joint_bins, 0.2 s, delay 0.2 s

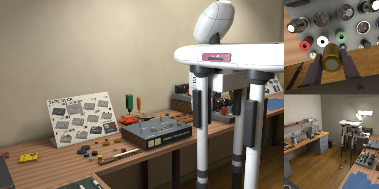R joints 45 104 94 42 -103 -98 -85, 509 -627 205, 0 0 -100, -5 -100 0, 34. Torso joints 606. Base. Camera -646 986 610, 81 -56 -21, -57 -82 -3

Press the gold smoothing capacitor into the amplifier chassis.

128 128 128 128 128 128 128 55 128 129 102 128
